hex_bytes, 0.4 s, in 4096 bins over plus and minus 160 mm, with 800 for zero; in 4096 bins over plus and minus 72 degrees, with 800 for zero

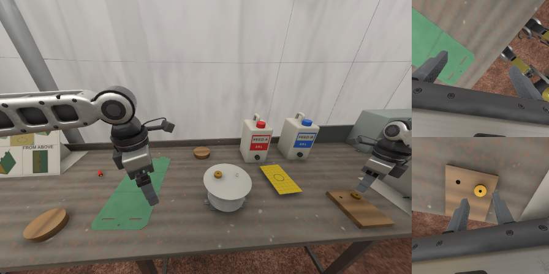R 552 377 338, 0 100 0, 87 0 49, 41. L -147 277 260, 8 100 4, 44 0 -90, 110. Base. Camera 460, 0 48 88, 100 0 0

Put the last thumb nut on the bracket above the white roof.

80A8029E1800800800A02800800800800800800000800800800
